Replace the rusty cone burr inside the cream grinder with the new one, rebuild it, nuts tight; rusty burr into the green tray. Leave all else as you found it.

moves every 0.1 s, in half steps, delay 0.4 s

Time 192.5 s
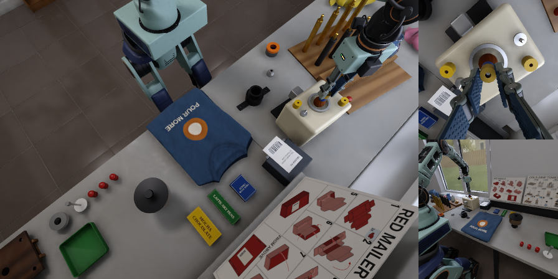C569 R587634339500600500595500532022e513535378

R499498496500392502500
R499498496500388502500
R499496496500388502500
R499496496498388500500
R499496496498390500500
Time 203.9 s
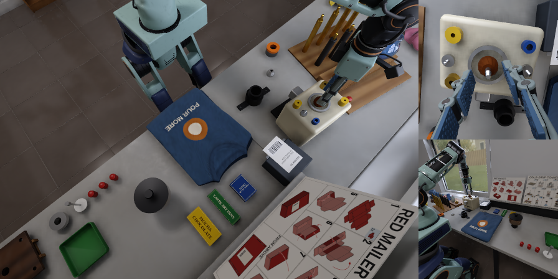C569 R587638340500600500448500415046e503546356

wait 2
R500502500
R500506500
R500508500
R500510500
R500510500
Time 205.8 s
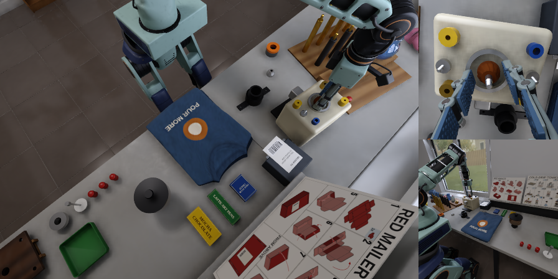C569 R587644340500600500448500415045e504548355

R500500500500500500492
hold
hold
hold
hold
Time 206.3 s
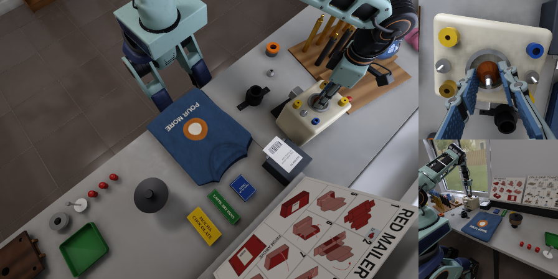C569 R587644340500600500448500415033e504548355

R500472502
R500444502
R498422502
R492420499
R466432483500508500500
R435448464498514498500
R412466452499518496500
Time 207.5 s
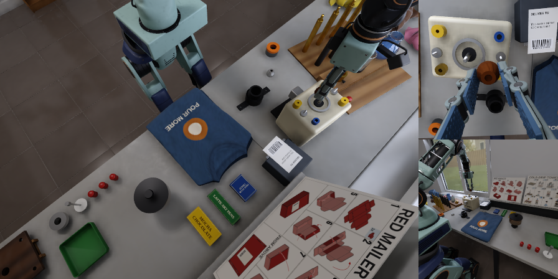C569 R575622333503600498440500420033e490533357

R405504449498518500500e437480504
R405506449496518499500
R405508449496518499500
R403512447496518499500
R405514447496518497500
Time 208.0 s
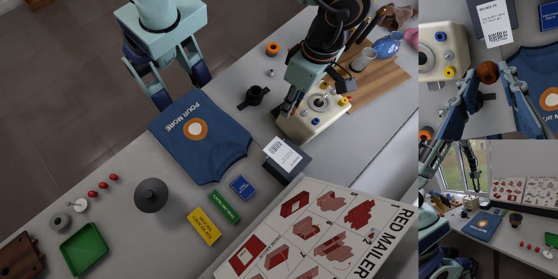C569 R549621319505600496427501431033e470523358

R405514449496518497500
R405514449496518499500
R405516449496518499500
R407520449496518499500
R407520449496518499500
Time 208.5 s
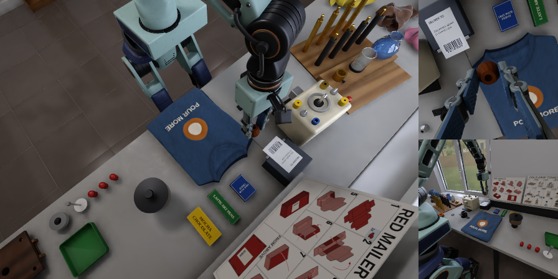C569 R524624305506599491417500445033e455519360

R407522449496518499500
R407522449496518499500
R407522449496518499500
R407524449494518499500
R409524450494518499500
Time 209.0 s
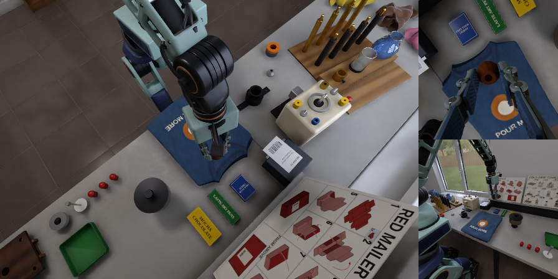C569 R498629291506599487409500460033e444519361

R408526452494518499500
R406528451496518499500
R408528452496518499500
R407528449494518501500
R409528450494518501500
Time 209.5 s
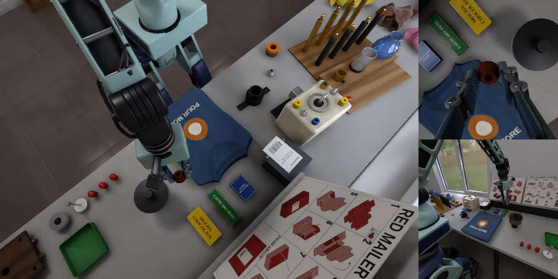C569 R473636276505598482403500476033e435523358

R408530452494518501500
R410532452494518501500
R410532452494518501500
R408532452496518501500
R409534450494518501500
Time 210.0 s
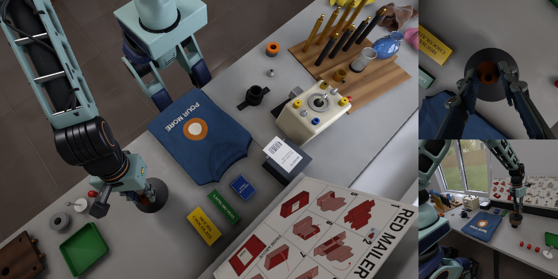C569 R448644263502598478400500493033e426532352

R411534450494518501500
R412534452494518501500
R412536454494518501500
R410536454494518501500
R416534455494518501500
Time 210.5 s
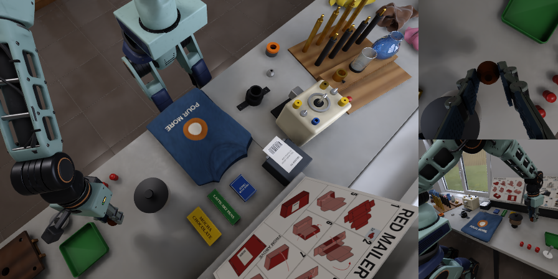C569 R425652250498597475400500508033e419545345

R433528461495514503500
R452522472495510503500
R474510484498506502500
hold
hold
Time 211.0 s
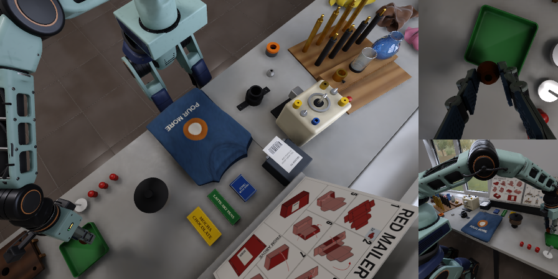C569 R399663236493596471403501526033e414565338

hold
hold
hold
R502522502
R503544505502500498500
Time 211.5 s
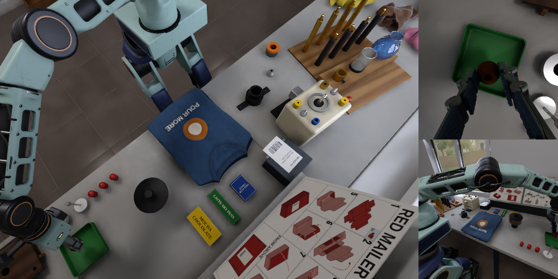C569 R393666232490595471405500531033e415573335

R503556505
R502550502
R500536500
R500520500
R500508500
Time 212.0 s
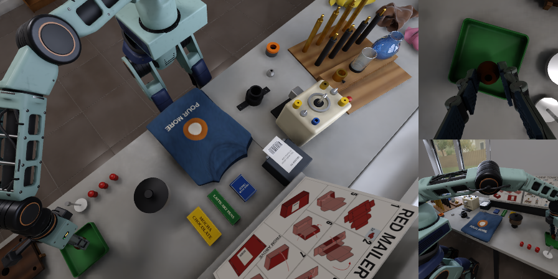C569 R393672233491596472405500530033e415576335

hold
hold
hold
R500502500
R500506500
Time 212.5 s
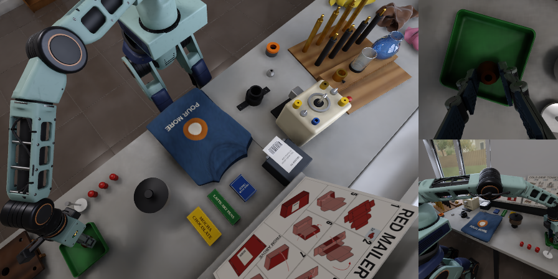C569 R393679233491595472405500530033e415582334

R500508500
R500508500
R500508500
R500508500
R500500500
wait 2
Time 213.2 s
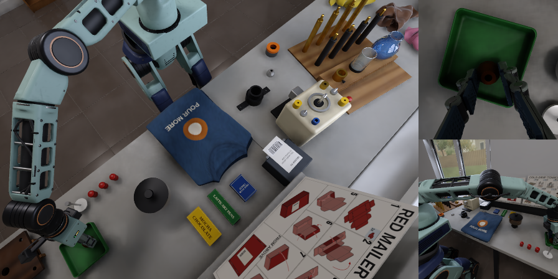C569 R393681233491595472405500531033e415583334

hold
hold
hold
R500500500500500500513
hold
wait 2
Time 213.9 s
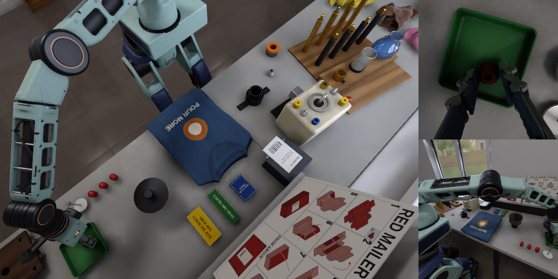C569 R393681233491595472405500530033e415583334

hold
hold
R500490500
R500468500
R507442507502496500500
R519422519502488498500
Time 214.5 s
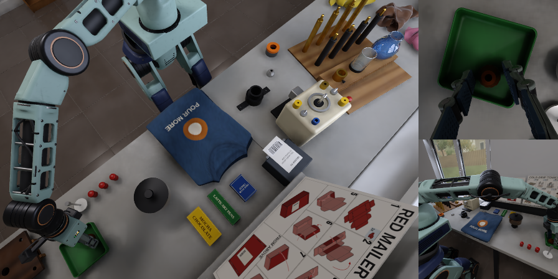C569 R393681233491595472405500530046e415583334

R537416534502482498500
R555428553504478499500
R567444565506476499500e487404547
R572456570506476499500e484418550
R576464574506478499500e480434550
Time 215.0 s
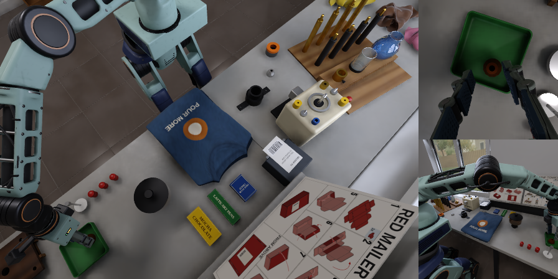C569 R396667236493596472403500525046e414572336

R580472575506476499500e487442547
R582476575506476499500e500444542
R582482575506478499500e496456540
R581486577506478499500e497460536
R581490577506476499500e507460531
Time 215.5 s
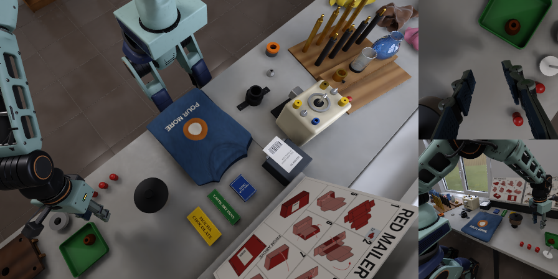C569 R415654254499597474400500504046e410547349

R583494576506476499500e516462527
R581496577506478499500e518466525
R581496577506478499500
R583498578506476501500
R583502578506476501500
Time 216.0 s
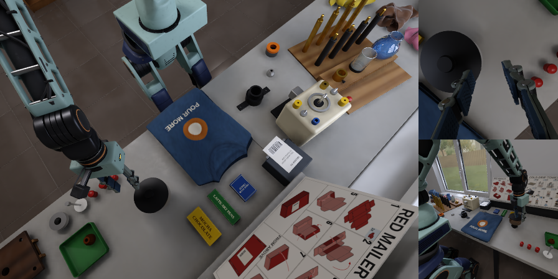C569 R436649275503598478402500483046e411533360

R583504580506476501500
R581504577504478501500
R583506578504478501500
R582508575506478501500
R580508575506478501500
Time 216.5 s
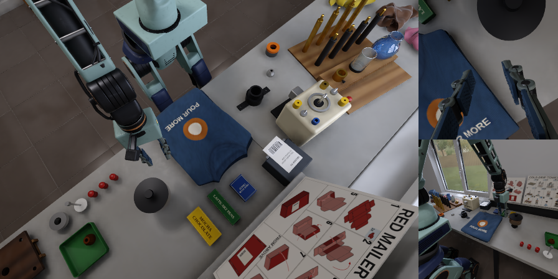C569 R458649297506598483407499462046e418523366

R581510577504476501500
R580512575504476501500
R580512575504478501500
R582512575504478501500
R583514580504478503500
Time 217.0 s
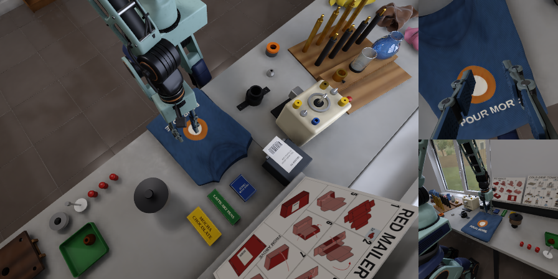C569 R480650318508599488418500443046e429517368

R581516577504478503500
R580516575504478503500
R580516575504478501500
R581518577504478501500
R581518577504478503500
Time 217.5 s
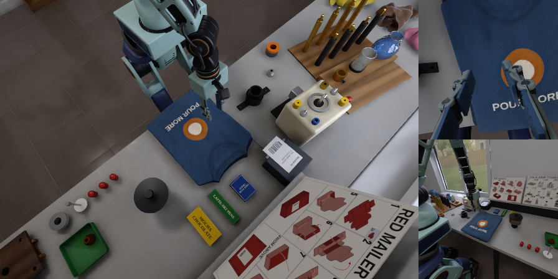C569 R501654340507599492431499427046e444515366

R580518575504476503500
R579520577504478503500
R579520577502478500500
R581520577502478500500
R579520577502478502500
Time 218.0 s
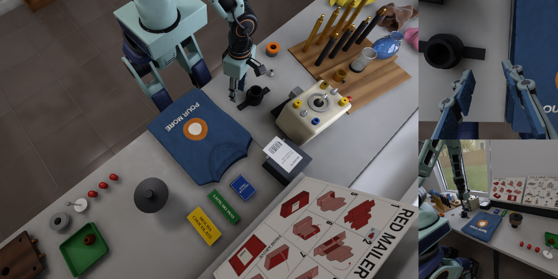C569 R523659361506600496449500414046e462519362

R579522577502478502500
R580524575502478502500
R576522572502478502500
R567520565502480502500
R555516553502484500500
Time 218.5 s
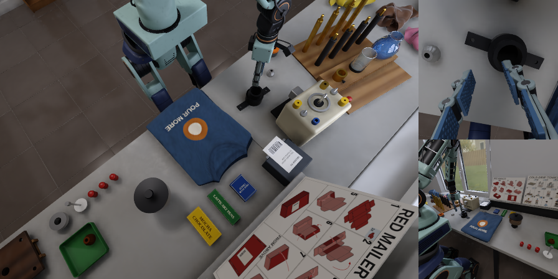C569 R542664380503600499465500406046e485527360

R537512536502490500500
R516504515
R504500503
hold
hold
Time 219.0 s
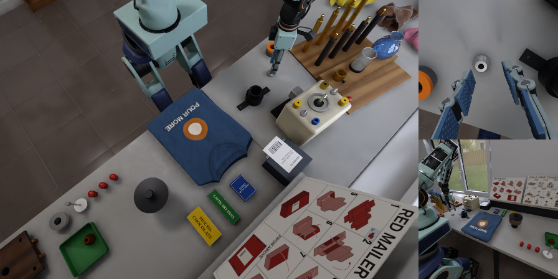C569 R561670399500600500485500401046e506539364

R495520505
R491542509
R493550507
R497546504
R500532500
